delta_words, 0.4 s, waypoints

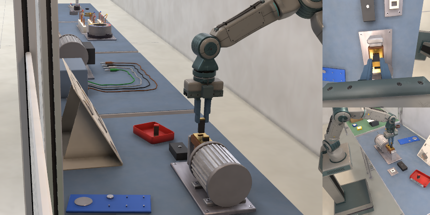R 139 537 1553, 0 100 -1, 97 0 26, 17. Base. Camera 1570, 1 31 95, 100 -3 0

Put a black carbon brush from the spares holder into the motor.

R left 1 down 14 cw 1 close 17 B500500500
